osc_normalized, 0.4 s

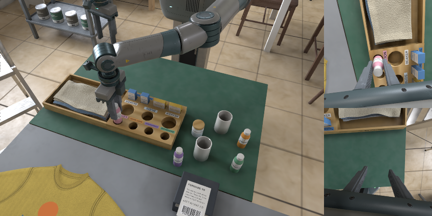R 428 -262 928, 0 0 -100, -18 -98 0, 66. L 742 -48 851, 0 0 -100, -100 -4 0, 31. Camera 1239 329 1579, -61 -24 -76, -38 92 2

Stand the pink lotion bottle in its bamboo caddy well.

[0.000, 0.000, 0.000, 0.000, 0.000, 0.000, -0.04, -0.003, 0.000, -0.068, 0.000, 0.000, 0.000, 0.56]
